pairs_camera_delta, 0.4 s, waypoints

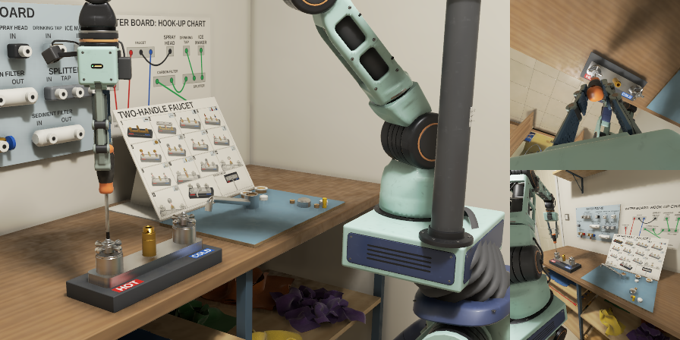R -257 -25 1095, -1 98 22, -14 -22 97, 31. Base. Camera 467, 1 -98 -21

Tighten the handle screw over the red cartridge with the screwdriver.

position x=-1 y=+4 z=+3 rotation rx=-0.6 ry=+40.2 rz=+8.7 grip=-31 | base forward=+0 left=+0 turn_left=+0.0
